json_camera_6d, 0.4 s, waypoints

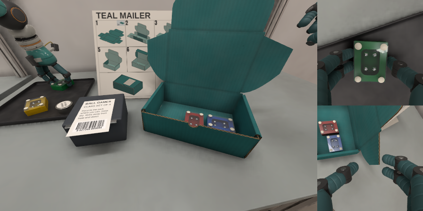R 283 -138 220, -27 41 87, 44 -75 49, 37, tips 0 -28 145, 12 27 146, -12 27 146. L -407 -97 518, 4 66 75, 98 12 -16, 49, tips 0 34 146, 12 -32 147, -12 -32 147. Base. Head 16 37. Camera 257, 0 -80 -60
{"right": {"position": [0.283, -0.138, 0.220], "rotation": [-0.853, -0.521, -0.022, 0.445, -0.749, 0.490], "gripper": 0.037, "thumb": [0.000, -0.028, 0.145], "index": [0.012, 0.027, 0.146], "middle": [-0.012, 0.027, 0.146]}, "left": {"position": [-0.407, -0.097, 0.518], "rotation": [0.197, -0.738, 0.646, 0.979, 0.119, -0.163], "gripper": 0.049, "thumb": [0.000, 0.034, 0.146], "index": [0.012, -0.032, 0.147], "middle": [-0.012, -0.032, 0.147]}, "base": [0.000, 0.000, 0.000], "head": [0.278, 0.642]}

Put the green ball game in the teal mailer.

{"right": {"position": [0.282, -0.138, 0.220], "rotation": [-0.853, -0.521, -0.021, 0.445, -0.749, 0.491], "gripper": 0.038, "thumb": [0.000, -0.028, 0.145], "index": [0.012, 0.028, 0.146], "middle": [-0.012, 0.027, 0.146]}, "left": {"position": [-0.407, -0.115, 0.504], "rotation": [0.197, -0.738, 0.646, 0.979, 0.118, -0.164], "gripper": 0.030, "thumb": [0.000, 0.019, 0.142], "index": [0.012, -0.022, 0.144], "middle": [-0.012, -0.021, 0.145]}, "base": [0.000, 0.000, 0.000], "head": [0.277, 0.643]}
